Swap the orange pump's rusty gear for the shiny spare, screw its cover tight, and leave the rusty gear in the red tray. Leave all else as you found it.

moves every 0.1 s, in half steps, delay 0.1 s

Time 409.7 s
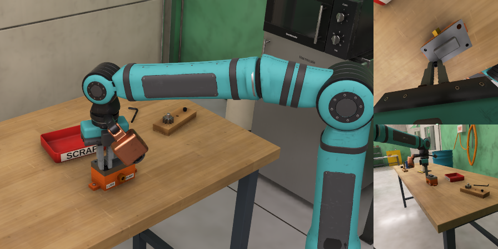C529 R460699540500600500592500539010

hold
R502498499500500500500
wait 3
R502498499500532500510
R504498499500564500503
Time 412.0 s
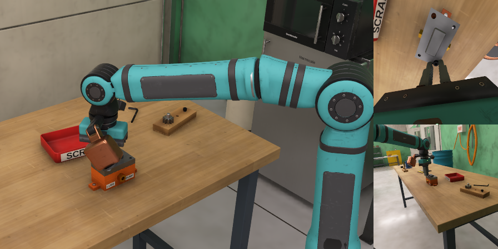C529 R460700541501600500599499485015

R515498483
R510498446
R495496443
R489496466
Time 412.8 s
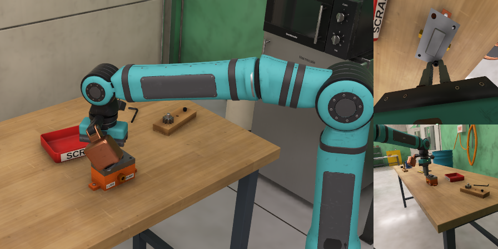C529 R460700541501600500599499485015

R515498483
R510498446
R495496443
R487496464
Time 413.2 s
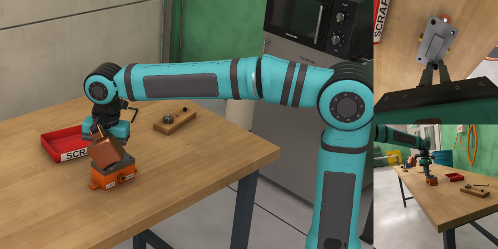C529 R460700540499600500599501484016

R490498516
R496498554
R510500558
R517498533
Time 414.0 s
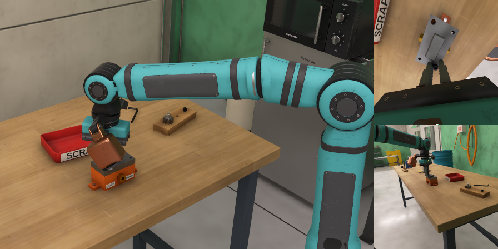C529 R460700540499600500599501484015

R490498516
R497498556
R509500556
R516498531
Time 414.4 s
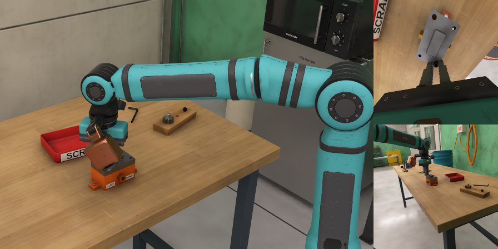C529 R459699541500600500599500485015

R513498481
R506498446
R495496443
R490496468
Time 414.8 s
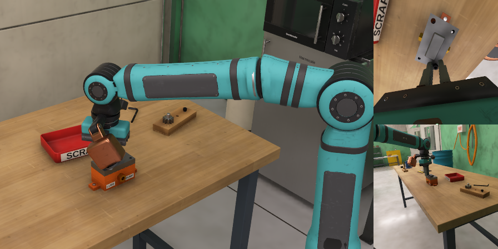C529 R460700539500600500599500485015

R493496519
R498498555
R509500556
R517498533
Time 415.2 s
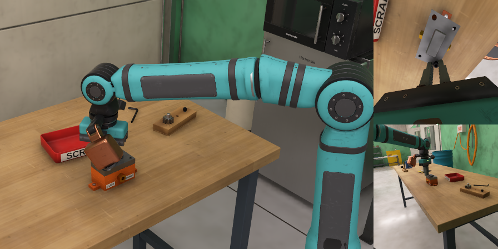C529 R460699541500600500599500485015

R513498494
R510498472
R501496470
R498498482
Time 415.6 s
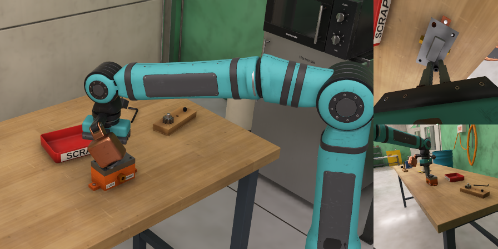C529 R460700541500600500599500485015

R498498494
R500498500
hold
hold
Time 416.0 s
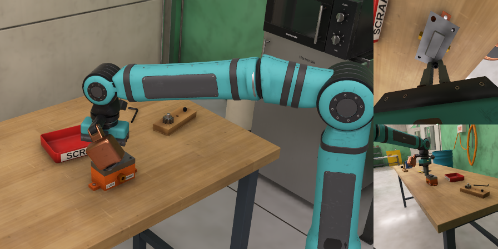C529 R460700540500600500599500485013

R502498499500500500486
hold
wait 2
R502496499500494500500
R502496499500466500500
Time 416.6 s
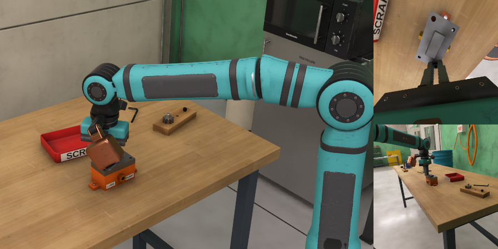C529 R460700540500600500599500485011

R502496499500434500500
R502492499500416500500
R503490501500420500500
R503488501500444500500
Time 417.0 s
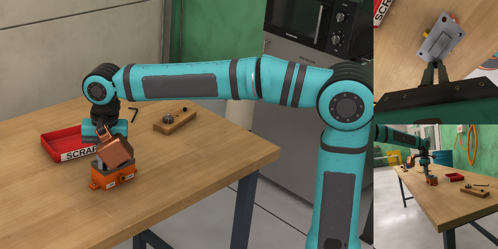C529 R460699540500600500599500512011

hold
hold
R502498499
hold
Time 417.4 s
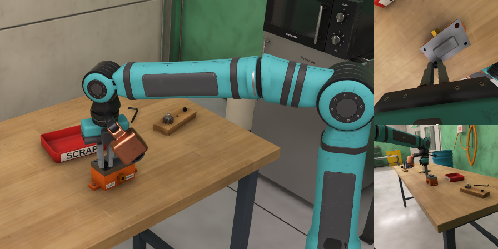C529 R460698540500600500593500536011

hold
R502472499
R504448505
R519424534500506500500
R536422568500512500500
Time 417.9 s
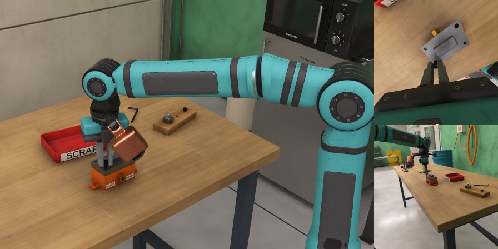C529 R460695540500600500593500536011

R553438607500518500500
R564462631500520500500
R570482643502522499500
R574492649502522499500
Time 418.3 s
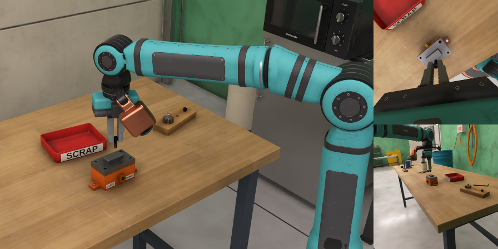C529 R466685554500600499596501529011

R574496649502522499500
R575498651502522499500
R575500651502522499500
R575500651502522499500
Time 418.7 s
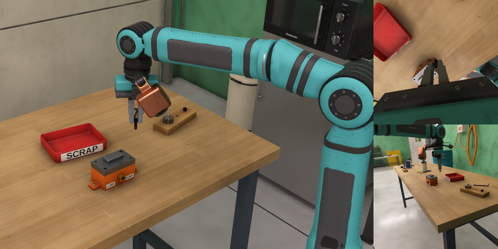C529 R478684577499600499599501517011

R574500649502522499500
R574500649501522497500
R574500649501522497500
R574504649501522497500
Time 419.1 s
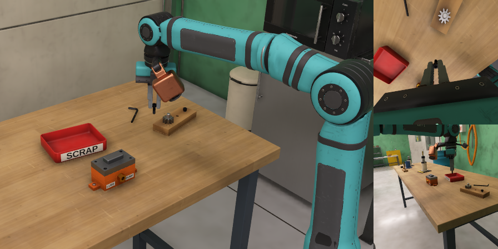C529 R489684601499600499600501505011

R573520645502522499500
R568538636502520499500
R555562607502518499500
R538574574502516499500
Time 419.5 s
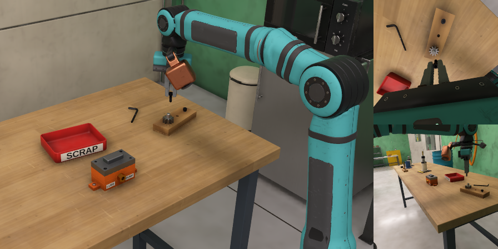C529 R501687625500600499600500493011

R521570540502512499500
R510558518502508499500
R504540505
R500528500
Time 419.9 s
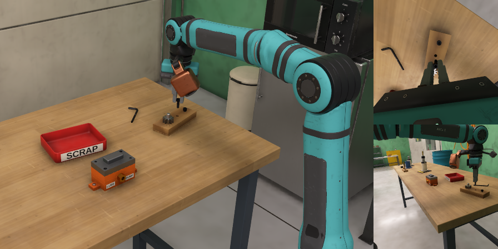C529 R506698635500600499599500485011

hold
hold
R501500497
hold
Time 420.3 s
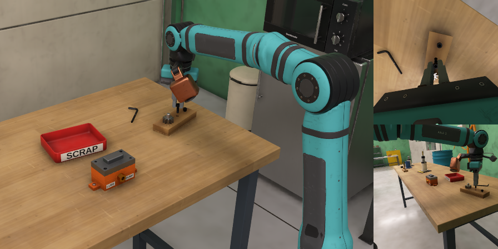C529 R506702635500600500599500485011

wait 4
R499496496
R498496494
hold
hold
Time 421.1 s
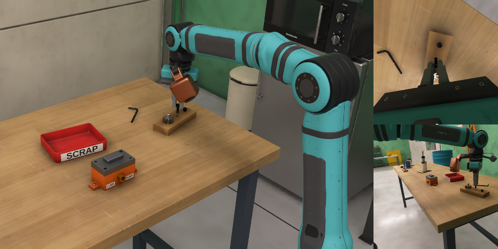C529 R505702635500600500599500485011

hold
R501498497
R501502496
R501504496
R501508496
R501510496
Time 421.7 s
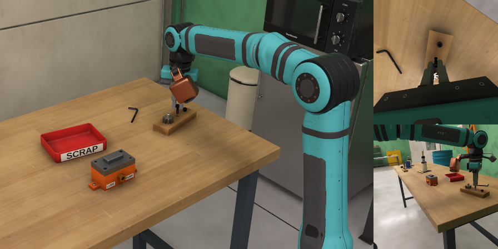C529 R505702635500600500599500485011

R501512496
R501514496
R501512497
R501498497
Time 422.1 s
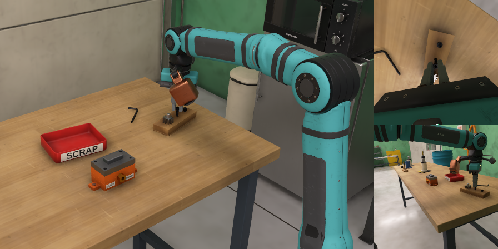C529 R505705634500600500599500485011

hold
hold
hold
hold
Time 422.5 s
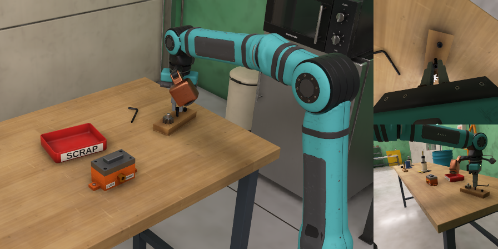C529 R505705634500600500599500485011

hold
hold
R500500500
R499500498
hold
hold
hold
R501500497
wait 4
R502500499
hold
hold
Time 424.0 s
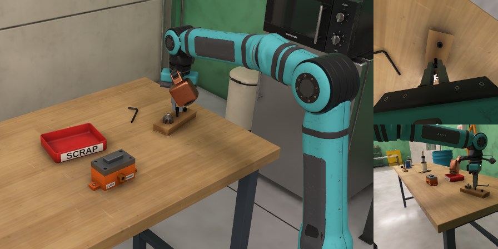C529 R505705634500600500599500485011

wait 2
R499500498
hold
R499500498502500499500
R501500497
hold
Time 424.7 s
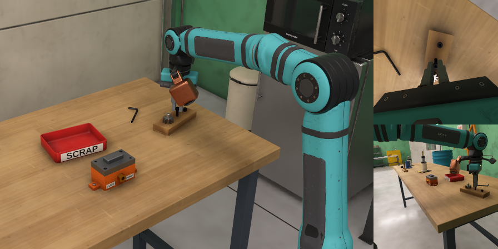C529 R505705634500600500599500485011

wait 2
R501502497
R501504497
R501508497
R501510497
R501498497
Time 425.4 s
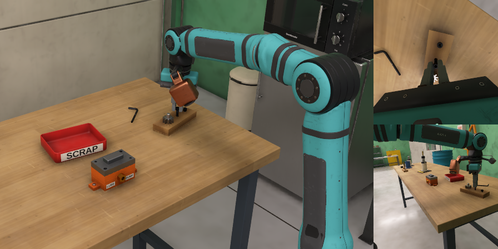C529 R505705634500600500599500485011

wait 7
R501500497
hold
R501502497
hold
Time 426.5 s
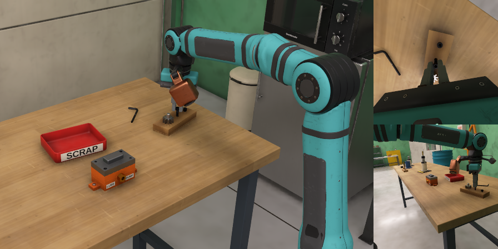C529 R505705634500600500599500485011

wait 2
R499502496
R499502498
R500502500
R502502499
R504502499
R503500497
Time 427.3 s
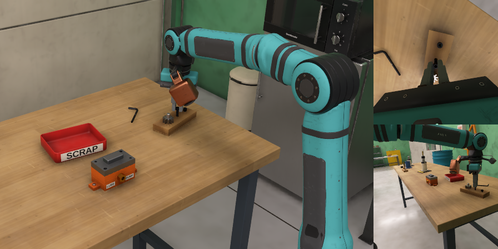C529 R505705634500600500599500485011

R503502495
hold
hold
R500500494
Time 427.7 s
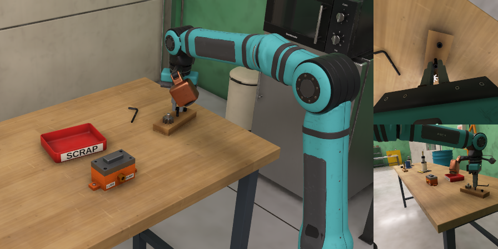C529 R506705634500600500599500485011

R498502494
R497502497
R496502499
hold
R497502503
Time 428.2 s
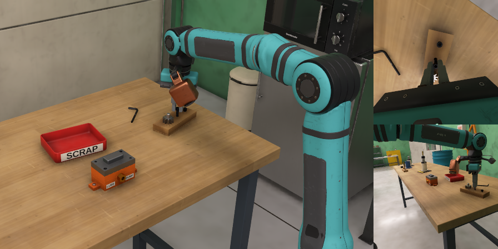C529 R505705634500600500599500485011

hold
R501502504
R505500503
R506502500
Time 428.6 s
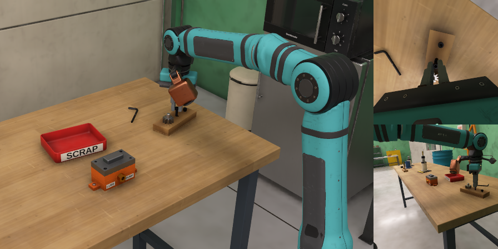C529 R505705635500600500599500485011

R508502500
R505500496
R501496496
R497498497
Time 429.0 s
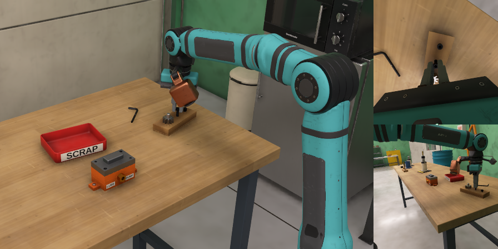C529 R506705635500600500599500485011

R497500497
R499502498
R501504497
R501504497
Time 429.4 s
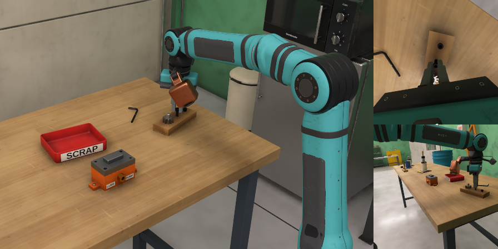C529 R505706635500600500599500485011

R501504497
R501504497
hold
R501504497
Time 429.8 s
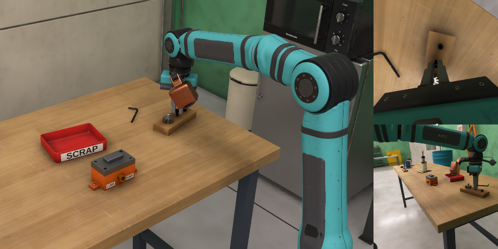C529 R505707635500600500599500485011

R501504497
R501504497
R501504497499500498500
hold
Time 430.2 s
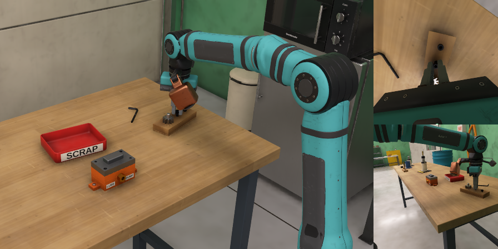C529 R505708635500600500599500485011

R501504497
R501504497
R501504497
R501504497
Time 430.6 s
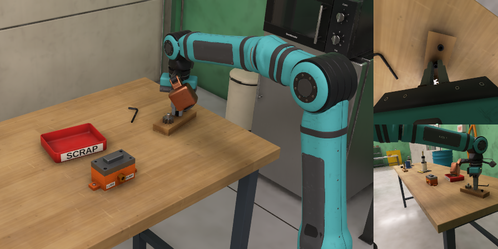C529 R505709635501600500599499485011

hold
R501504497
R501504497
R501506497
hold
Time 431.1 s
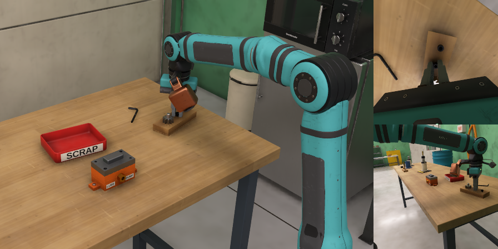C529 R505710635501600500599499485011

hold
R499504498
R499502498
hold
hold
R501498497
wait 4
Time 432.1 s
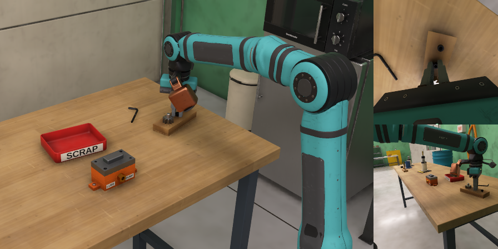C529 R505710635501600500599499485011

R501498497501500502522
R499494498
R499472498501502502500
R498444492501506502500
R489412472500512500500
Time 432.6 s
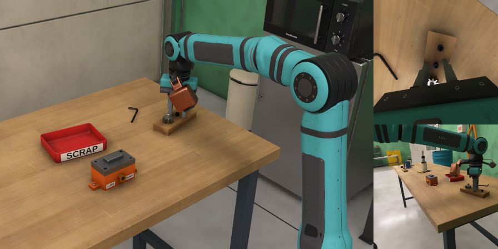C529 R505709635500600500599500485033

R476394445500520500500
R457404409500526500500
R444430381500530500500
R433460360500530500500
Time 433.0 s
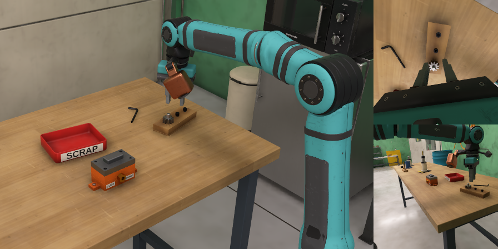C529 R502695628500600500597500476033

R430482352500530500500
R427492349500530500500
R427498349500530500500
R427498349501530502500
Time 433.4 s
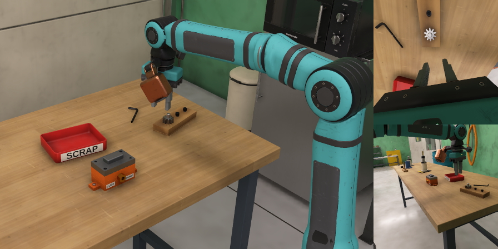C529 R491690606501600500591500460033

R427498349499530503500
R429500348499530503500
R427500349498530501500
R427504349498530501500
